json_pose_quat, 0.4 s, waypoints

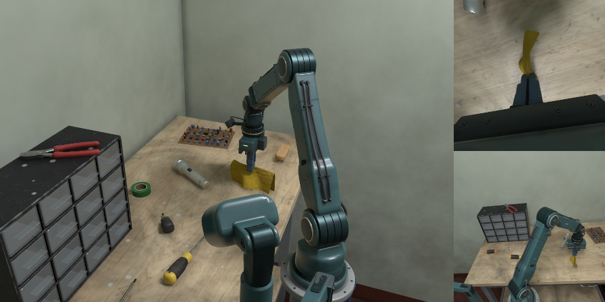R 280 -347 75, 0 0 -100, -4 -100 0, 2. Camera -58 804 804, 30 -82 -49, -94 -35 1
{"arm": {"position": [0.280, -0.347, 0.075], "rotation": [0.001, -1.000, 0.022, 0.000], "gripper": 0.002}}

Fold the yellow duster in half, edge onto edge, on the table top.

{"arm": {"position": [0.276, -0.410, 0.045], "rotation": [0.001, -1.000, 0.022, 0.001], "gripper": 0.000}}
